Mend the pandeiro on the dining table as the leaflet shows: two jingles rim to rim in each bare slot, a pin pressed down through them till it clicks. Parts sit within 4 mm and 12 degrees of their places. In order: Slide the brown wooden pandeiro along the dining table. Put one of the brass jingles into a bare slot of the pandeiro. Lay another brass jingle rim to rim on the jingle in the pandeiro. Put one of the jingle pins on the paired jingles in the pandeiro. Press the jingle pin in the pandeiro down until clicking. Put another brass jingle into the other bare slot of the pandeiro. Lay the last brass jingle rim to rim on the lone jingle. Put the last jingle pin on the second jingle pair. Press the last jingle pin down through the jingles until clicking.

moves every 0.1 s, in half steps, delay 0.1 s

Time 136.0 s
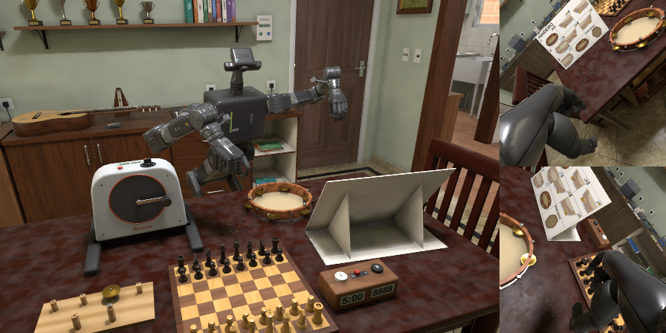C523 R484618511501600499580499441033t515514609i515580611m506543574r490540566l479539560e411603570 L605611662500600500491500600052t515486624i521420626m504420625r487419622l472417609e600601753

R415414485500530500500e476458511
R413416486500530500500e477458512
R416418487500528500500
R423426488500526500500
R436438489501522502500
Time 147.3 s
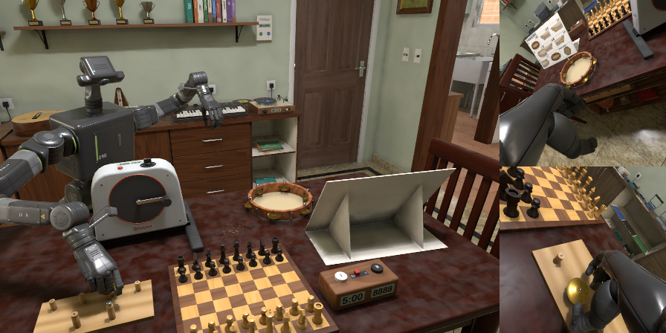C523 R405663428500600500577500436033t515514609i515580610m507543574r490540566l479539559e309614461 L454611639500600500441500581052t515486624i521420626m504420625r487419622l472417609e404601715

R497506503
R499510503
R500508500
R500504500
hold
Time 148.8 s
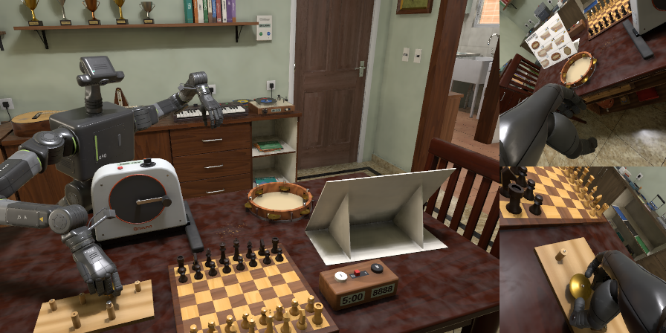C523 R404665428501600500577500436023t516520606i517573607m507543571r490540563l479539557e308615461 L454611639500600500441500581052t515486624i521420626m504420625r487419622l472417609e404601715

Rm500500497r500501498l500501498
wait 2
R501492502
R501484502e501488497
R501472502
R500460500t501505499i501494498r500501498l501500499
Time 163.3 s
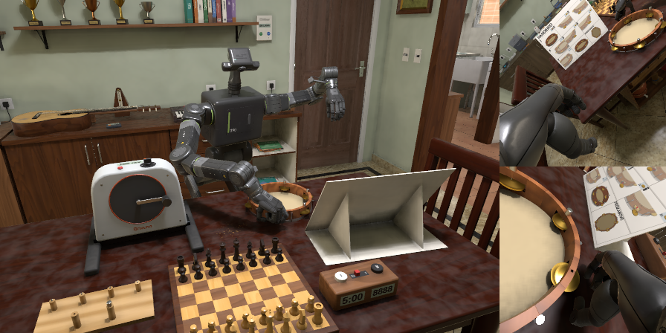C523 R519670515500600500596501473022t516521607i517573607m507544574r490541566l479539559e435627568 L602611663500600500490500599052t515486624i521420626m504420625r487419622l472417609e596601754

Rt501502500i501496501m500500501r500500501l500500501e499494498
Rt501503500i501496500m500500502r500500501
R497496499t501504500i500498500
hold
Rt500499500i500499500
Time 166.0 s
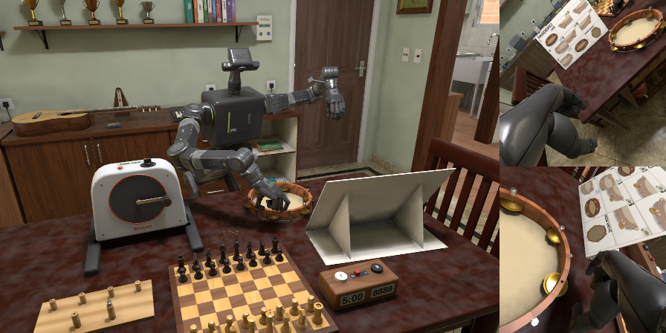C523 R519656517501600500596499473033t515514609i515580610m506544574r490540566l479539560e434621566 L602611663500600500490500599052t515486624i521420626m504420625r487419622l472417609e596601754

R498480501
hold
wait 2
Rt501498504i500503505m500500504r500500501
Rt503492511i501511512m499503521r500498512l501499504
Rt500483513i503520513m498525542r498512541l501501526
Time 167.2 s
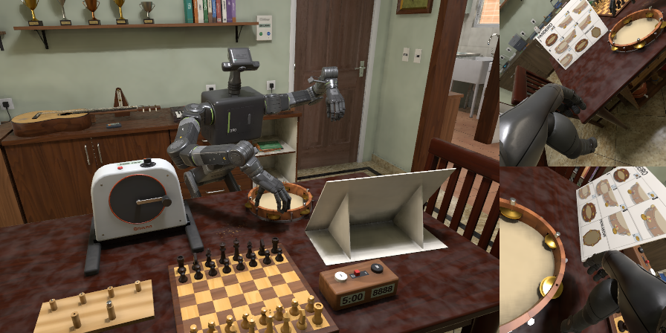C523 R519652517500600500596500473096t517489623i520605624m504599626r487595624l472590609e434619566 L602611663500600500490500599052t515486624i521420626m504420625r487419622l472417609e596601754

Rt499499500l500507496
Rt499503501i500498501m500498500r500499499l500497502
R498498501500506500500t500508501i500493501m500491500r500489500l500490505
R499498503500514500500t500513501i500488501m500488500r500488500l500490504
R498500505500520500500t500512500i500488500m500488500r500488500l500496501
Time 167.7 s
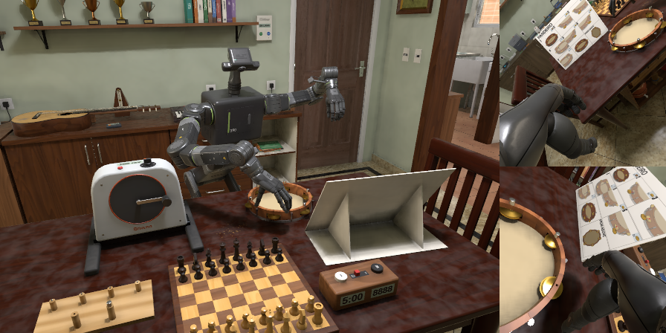C523 R519652517500600500596500472095t515492624i521602625m504601625r488600622l472596607e434619566 L602611663500600500490500599052t515486624i521420626m504420625r487419622l472417609e596601754

R498500505500522500500t500511500i500490500m500489500r500496500l500498501
R500500504500522500500t500503500i500499500m500498500r500495500l500502500
R500500504500522500500t500503500i500499500m500498500r500496500l500501500
R500500504500524500500t500502500i500497500m500498500e491494500
R498500505500524500500t500503500i500499500m500498500
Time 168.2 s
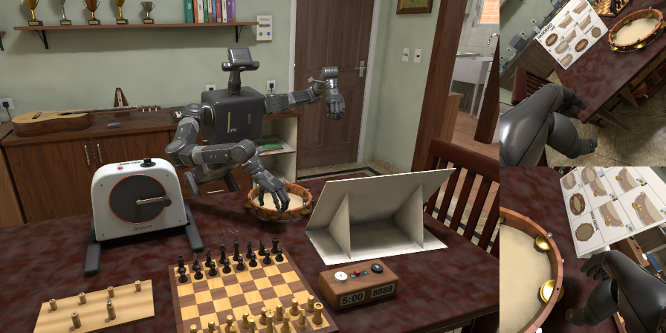C523 R520652518500600500587500451069t515505624i521590626m504589625r488587622l473589609e431619566 L602611663500600500490500599052t515486624i521420626m504420625r487419622l472417609e596601754

R498500505500522500500t500503500i500499500m500499500
R500500504500522500500t499500500i500501500
R500500504500524500500t500502500i500499500m500499500
R500500504500524500500t500499500
R500500504500522500500t500503500
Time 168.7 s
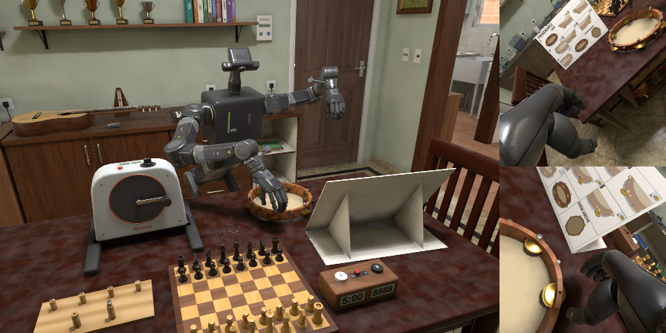C523 R520653519500600500576500435065t515508625i521588626m504587625r488586622l473589609e431619566 L602611663500600500490500599052t515486624i521420626m504420625r487419622l472417609e596601754

R500500504500522500500t500499500i500498500
R500498504500522500500
R498500505498522501500
R500500504498524501500
R501500506500524500500
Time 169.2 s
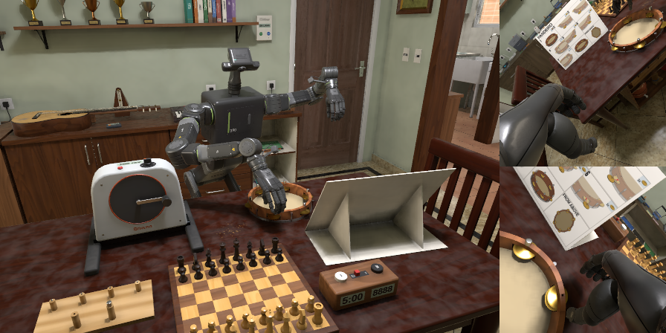C523 R520653520500600500561500421063t515508625i521586626m504586625r488586622l473589609e432619566 L602611663500600500490500599052t515486624i521420626m504420625r487419622l472417609e596601754

R500500504500524500500
R498500505500522500500
R498500505500522500500
R500500504500522500500
R500500504500524500500
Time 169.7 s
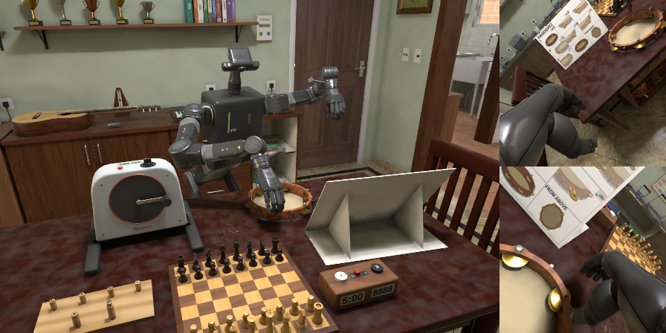C523 R521654521500600500543500410063t515508624i521586626m504586625r488586622l473589609e435620566 L602611663500600500490500599052t515486624i521420626m504420625r487419622l472417609e596601754

R500500504500524500500
R500498504500524500500
R498498505500522500500e515494500
R498500505500522500500
R500500504500522500500
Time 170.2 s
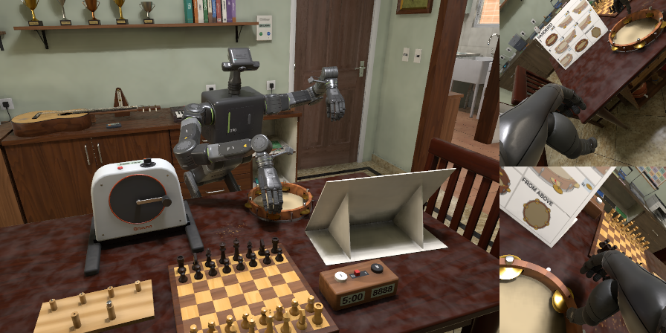C523 R521654522500600500522500402063t515508625i521586626m504586625r488586622l473589609e440620566 L602611663500600500490500599052t515486624i521420626m504420625r487419622l472417609e596601754

R500500504500524500500
R500500504500524500500
R500500504500522500500
R500500504500522500500
R500500504500524500500
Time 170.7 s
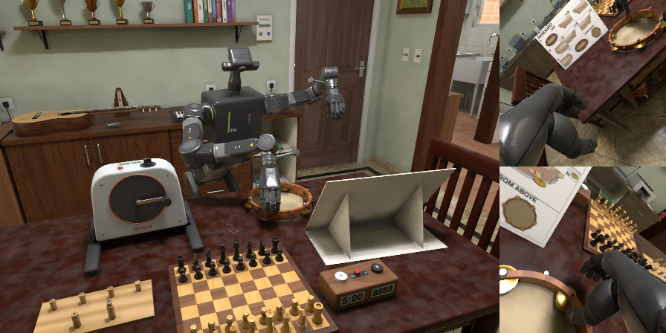C523 R522655524500600500499500400063t515508624i521586626m504586625r488586622l473589609e446620567 L602611663500600500490500599052t515486624i521420626m504420625r487419622l472417609e596601754

R498500505500524500500
R498498505500522500500
R499500503500522500500
R499500503500518500500
R500500504500514500500
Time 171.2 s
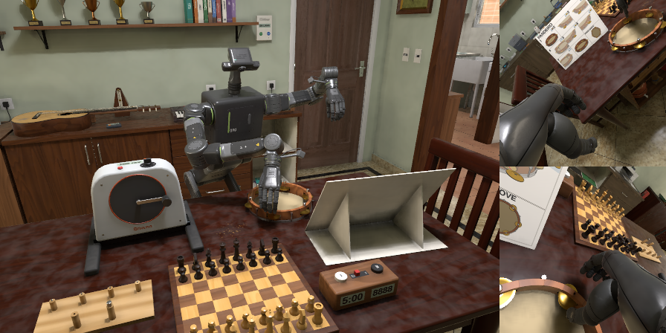C523 R522655524500600500480500402063t515508624i521586626m504586625r488586622l473589609e451621568 L602611663500600500490500599052t515486624i521420626m504420625r487419622l472417609e596601754

hold
hold
hold
R496514500
R494532501e494512501
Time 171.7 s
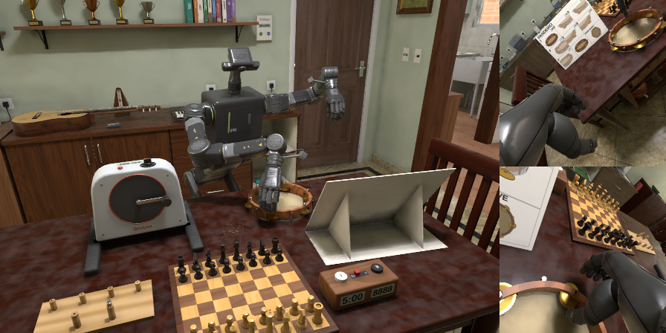C523 R522655525500600500474500404063t515508624i521586626m504586625r488586622l473589609e453621568 L602611663500600500490500599052t515486624i521420626m504420625r487419622l472417609e596601754

R494542501e494514501
R495536502
R496530502
R496522502
hold
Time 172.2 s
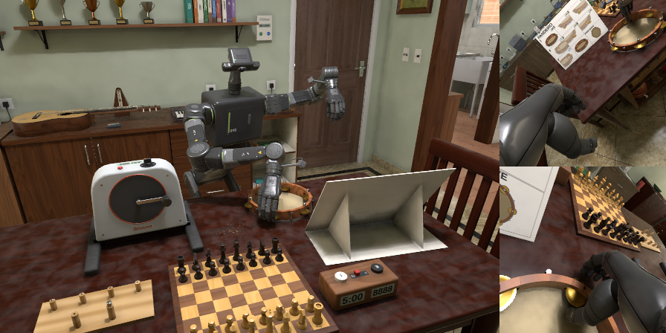C523 R521665525500600500474500403063t515508624i521586626m504586625r488586622l473589609e451624569 L602611663500600500490500599052t515486624i521420626m504420625r487419622l472417609e596602754

R498502501
hold
Rt500505500i500496500m500494500r500495500l500496500
Rt500510500i500490500m500490500l500491500
Rt500503500i500499500m500499500r500495500l500495500
Ri500499500m500499500r500498500l500501499
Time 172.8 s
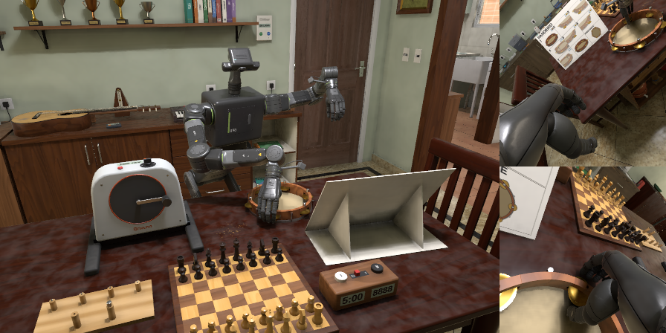C523 R521666525500600500474500403051t515514625i521579626m504579625r488582622l473582610e451625569 L602611663500600500490500599052t515486624i521420626m504420625r487419622l472417609e596602754

Rt500503500i500497500m500497500r500495500l500498500
Rt500503500i500496500m500497500l500496500
Rt500501500i500499500r500498500l500498500
Rt500501500i500498500m500499500r500499500l500499500
Rt500503500
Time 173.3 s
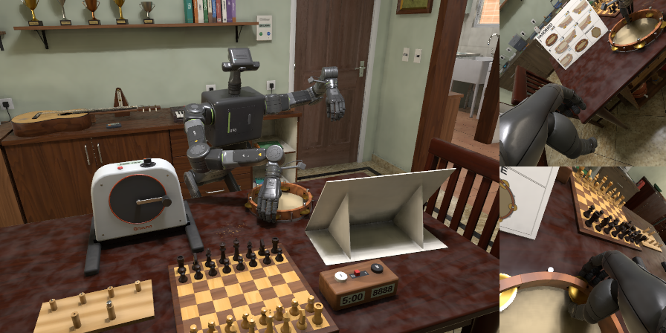C523 R521666525500600500474500403048t515515625i521578626m504578625r488577622l473579609e451625569 L602611663500600500490500599052t515486624i521420626m504420625r487419622l472417609e596602754

Rt500502500m500498500
Rt500503500i500498500
Rt500501500i500500499
hold
hold
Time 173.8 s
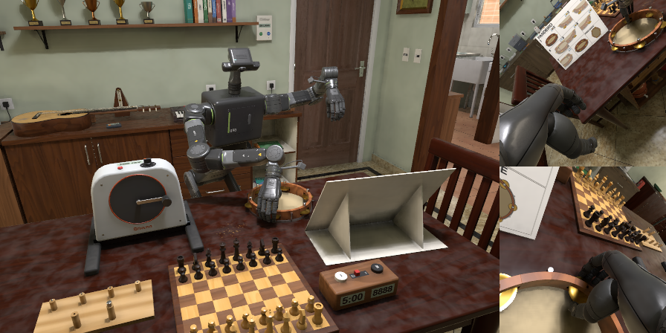C523 R521666525500600500474500403044t515517625i521576626m504576625r488577622l473579609e451625569 L602611663500600500490500599052t515486624i521420626m504420625r487419622l472417609e596602754

hold
hold
Ri500500501
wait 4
R496498502t500498500i500502500m500502500r500502500l500502500
Rt500493500i500506500m500507500r500507500l500505500
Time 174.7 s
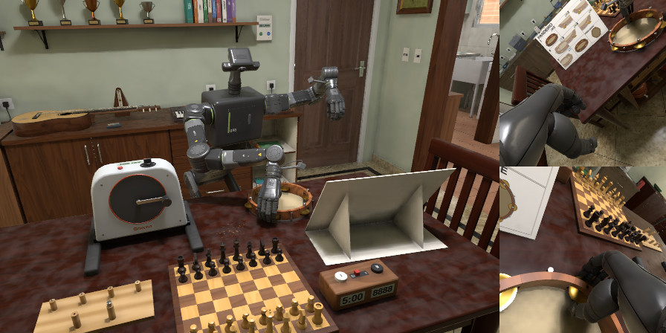C523 R521666525500600500474500403044t515517625i521576626m504576625r488577622l473579609e451625569 L602611663500600500490500599052t515486624i521420626m504420625r487419622l472417609e596602754

Rl500505500
Rl500504500
hold
hold
R498496501
R498484501
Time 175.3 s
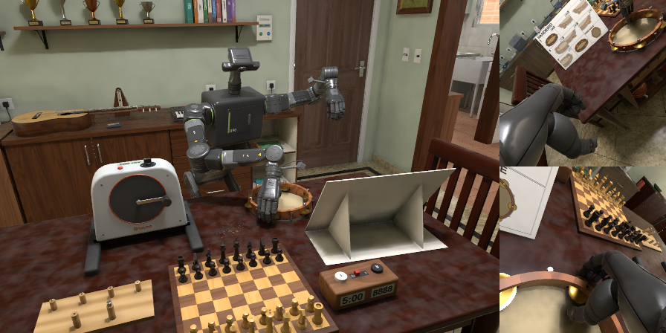C523 R521666525500600500474500403057t515511625i521582626m504583625r488584622l472586609e451625569 L602611663500600500490500599052t515486624i521420626m504420625r487419622l472417609e596602754

R498468501
R498456501
R498452501
R498458501
R498468501
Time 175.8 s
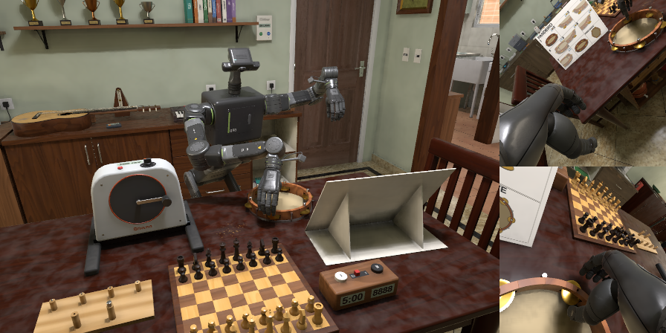C523 R521658525500600500474500403057t515511625i521582626m504583625r488584622l473586609e451622568 L602611663500600500490500599052t515486624i521420626m504420625r487419622l472417609e596602754

R498480501
hold
hold
hold
R493476499
R488450497
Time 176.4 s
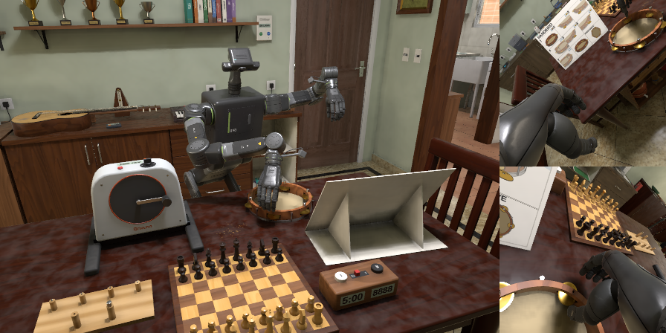C523 R521654525500600500474500403057t515511625i521582626m504583625r488584622l473586609e452620568 L602611663500600500490500599052t515486624i521420626m504420625r487419622l472417609e596602754

R481422496e491458491
R471406493e486450489
R456400489498494501500e469450490
R440404483500484500500
R422416478500476500500
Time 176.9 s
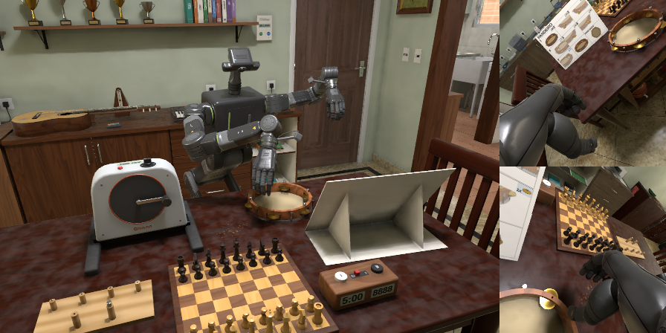C523 R515635524500600500475500403057t515510625i521582626m504583625r488584622l473586609e448610565 L602611663500600500490500599052t515486624i521420626m504420625r487419622l472417609e596602754

R407428473500470500500
R402430471500468500500
R399428470500466500500
R403432473500466500500
R402432471500466500500e421472513
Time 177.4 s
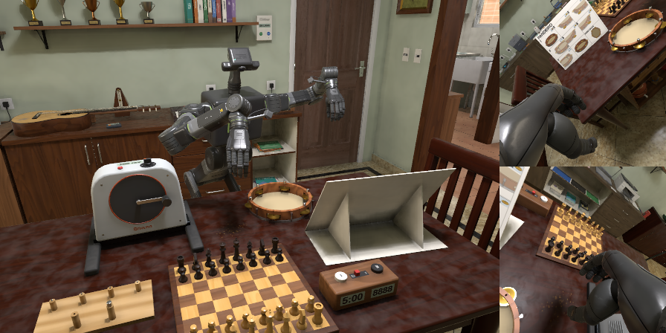C523 R492615516500600499502499400057t515510625i521582626m504583625r488584622l473586609e426603565 L602611663500600500490500599052t515486624i521420626m504420625r487419622l472417609e596601754

R402432471500468500500
R402432471500468500500
R403432473500468500500
R403434473500468500500
R415440476500472500500
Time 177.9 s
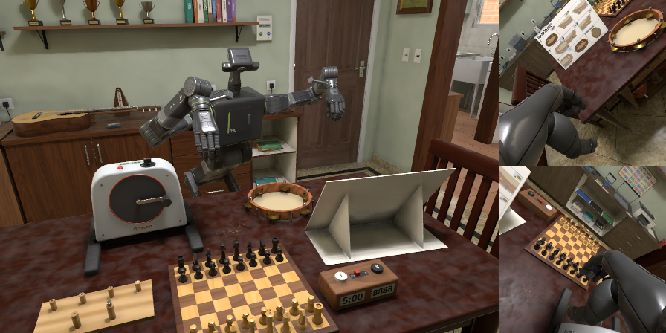C523 R467597509500600499532500405057t515510625i521582626m504583625r488584622l473586609e409597569 L602611663500600500490500599052t515486624i521420626m504420625r487419622l472417609e596602754

R427448480500476500500
R447462484500482500500
R465476489498488501500
R481486497
R494494501500498500500
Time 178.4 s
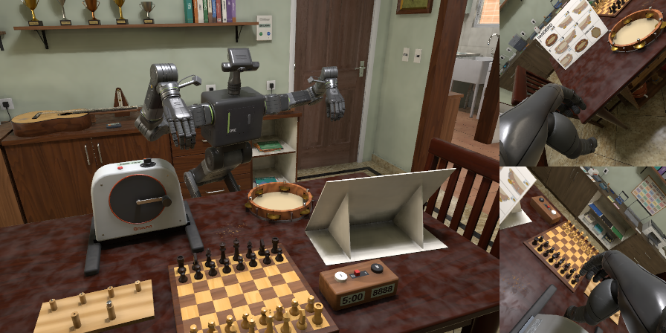C523 R450586503500600500550500413057t515510625i521582626m504583625r488584622l473586609e406591570 L602611663500600500490500599052t515486624i521420626m504420625r487419622l472417609e596602754

hold
hold
hold
hold
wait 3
B500499501
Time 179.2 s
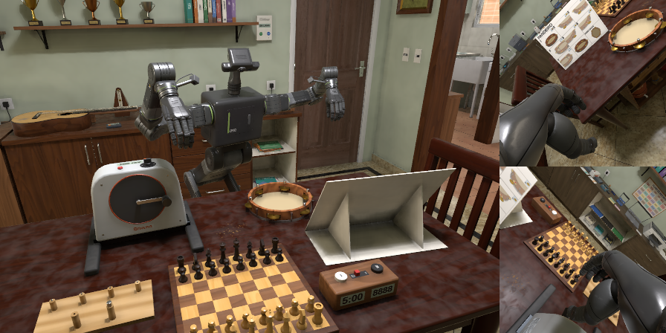C523 R449585503500600500551500414057t515510625i521582626m504583625r488584622l473586609e406590570 L602611663500600500490500599052t515486624i521420626m504420625r487419622l472417609e596602754

B499494503
B497488505
B495481508
B494474511
B492468514
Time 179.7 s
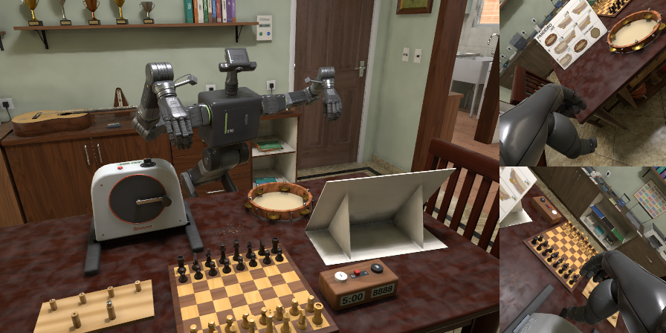C523 R447585501500600500552500415057t515510625i521582626m504583625r488584622l473586609e403591568 L597611663500600500488500599052t515486624i521420626m504420625r487419622l472417609e591602754

B491462517
B490457520
B489452522
B488447524
B487442526
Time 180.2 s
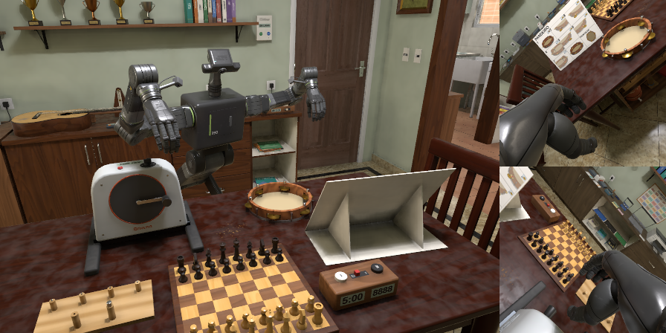C523 R438585492500600500558500419057t515510625i521582626m504583625r488584622l473586609e391591557 L576611665500600500481500598052t515486624i521420626m504420625r487419622l472417609e566602754

B487438528
B486435529
B485433530
B484430531
B485428532
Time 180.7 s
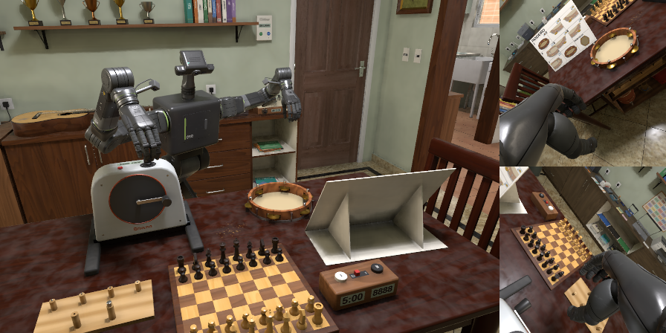C523 R427585477500600500567500425057t515510625i521582626m504583625r488584622l473586609e373591537 L545611663500600500471500596052t515486624i521420626m504420625r487419622l472417609e526602752

B485428532
R500500500 B484427533
B484428533
B484428533
B485429532
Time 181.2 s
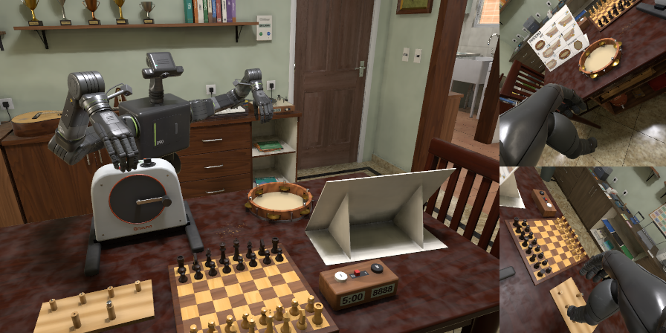C523 R415585459500600500575500434057t515510625i521582626m504583625r488584622l473586609e355591512 L511611658500600500459501591052t515486624i521420626m504420625r487419622l472417609e481602744

B485433530
B486435529
B486438528
B487441526
B488446524
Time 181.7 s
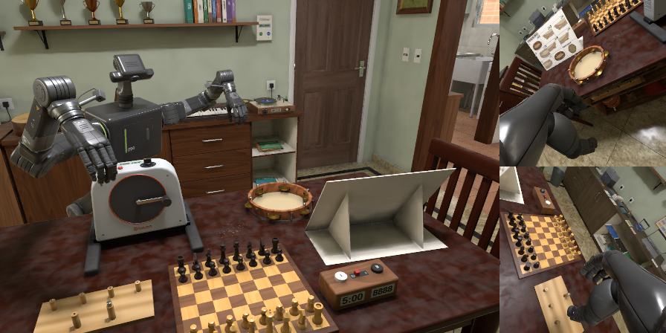C523 R407585442500600500582500443057t515510625i521582626m504583625r488584622l473586609e341591487 L480611650500600500450500586052t515486624i521420626m504420625r487419622l472417609e441602732

B489451522
B490456520
B491461517
B492468515
B494474512
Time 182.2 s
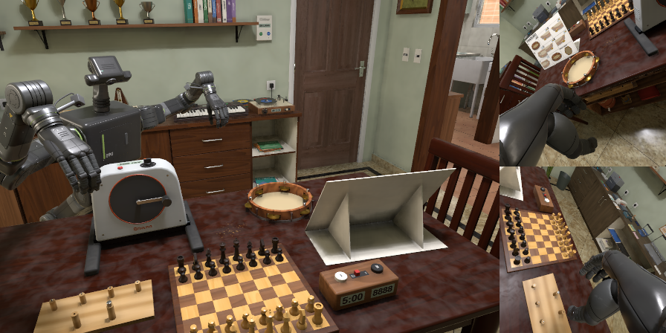C523 R402586428500600500586500449057t515510625i521582626m504583625r488584622l473586609e332591466 L458610641501600500443500582052t515486624i521420626m504420625r487419622l472417609e409602718

B495480509
B497486506
B498493503
hold
hold
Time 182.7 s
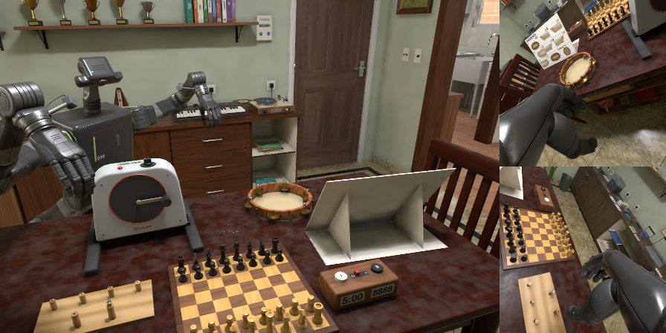C523 R401586425500600500587500451057t515510625i521582626m504583625r488584622l473586609e330591461 L453611639500600500441500581052t515486624i521420626m504420625r487419622l472417609e402602715

hold
hold
hold
Ri500501500
Rt500497500i501505500m500502500r500498500
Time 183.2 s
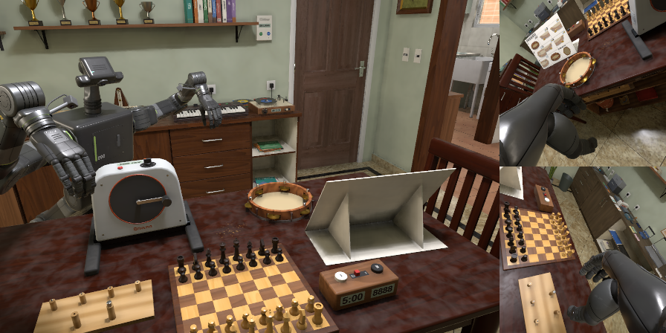C523 R401585425500600500587500451057t515510625i521582626m504583625r488584622l473586609e330591461 L453611639500600500441500581052t515486624i521420626m504420625r487419622l472417609e402602715

Rt500490501i501511501m500508501r500483494l501493500
Rt500483500i502518500m501516501r501465477l504469492
Rt500482498i502517498m502519500r502461454l506456472
Rt500487498i502511498m502515499r501476453l504465455
Rr500492471l502486463
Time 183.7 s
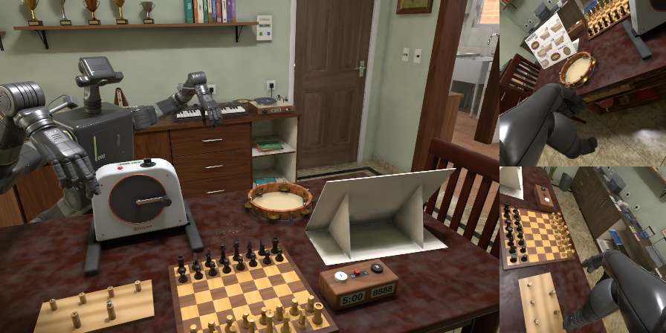C523 R401585425500600500587500451095t515492624i523602625m505601626r489542586l478545591e330591461 L453611639500600500441500581052t515486624i521420626m504420625r487419622l472417609e402602715

Rt500498499r501499493l501498481
Rr501500498l500500493
R500502500t500507502i500494501m500497500r501501497l501500496
R502522495t500513502i500488501m500491500r500501497
R506546489t500514502i500486501m500489500
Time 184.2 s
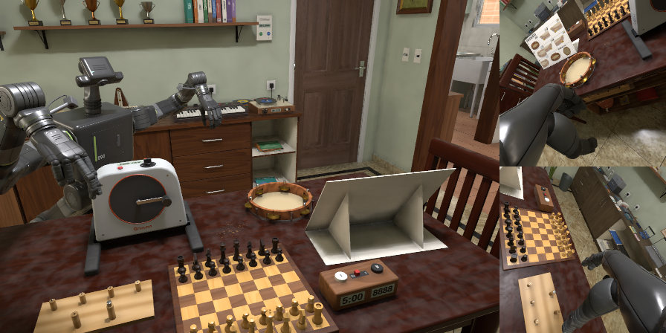C523 R401586425500600500587500451096t515491624i524601625m506604626r490540567l479539560e330591461 L453611639500600500441500581052t515486624i521420626m504420625r487419622l472417609e402602715

R510574483500502500500i500488500m500489500
R514594478500504500500t500505500i500489500m500489500
R515602476i500489500m500488500
R515602476500502500500t500487498i500489500m500488500
R514602476500502500500i500488500m500488500
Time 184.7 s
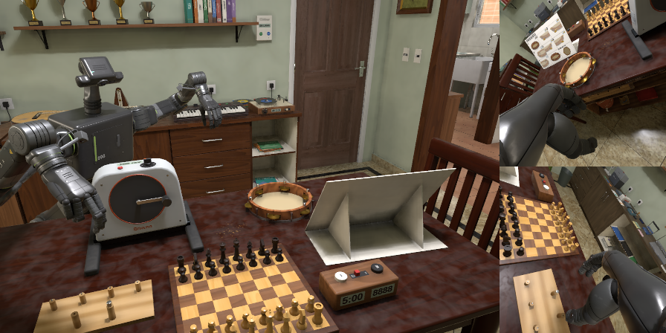C523 R405609419500600500586500450065t515503625i524581626m506586626r490540566l479539560e326601460 L453611639500600500441500581052t515486624i521420626m504420625r487419622l472417609e402602715

R514604476500504500500i500488500m500488500e485536500
R515602476i500489500m500488500e486530502
R516598477499502498500i500494500m500489500e497536503
R514594478499502498500i500496500m500494500e503534503
R513586481500502500500t500505501i500497499m500498499
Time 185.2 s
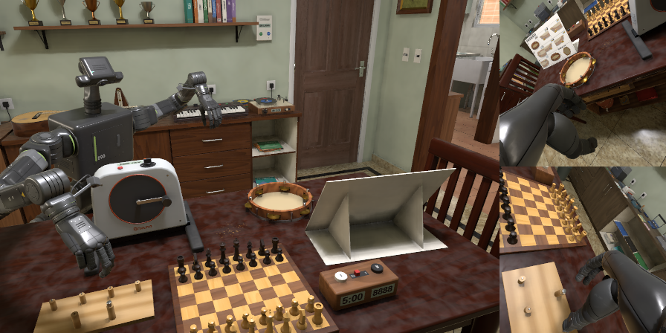C523 R409636413500600500585500448060t515492624i524566626m506567626r490540566l479539560e323611460 L453611639500600500441500581052t515486624i521420626m504420625r487419622l472417609e402602715

R509566485500502500500t500518503i499492498m500495498r500500498l500501498
R505542491t500505500i500501500m500499500r500500499l500501500
R503518497t500505499i500502501r500500501
R500504500t500503498m500501501r500500501l500500501
Rt500507499i500501500
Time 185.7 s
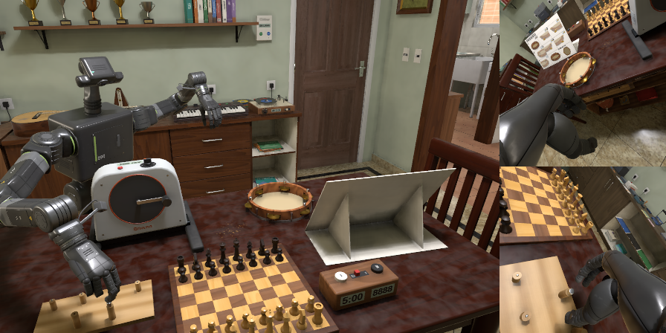C523 R411649410500600500585500447047t515502625i524564625m506565625r490540566l479540560e325616461 L453611639500600500441500581052t515486624i521420626m504420625r487419622l472417609e402602715

Rt500510500
Rt500513500
Rt500515500
Rt500514500
Rt500508499i500497499m500497499
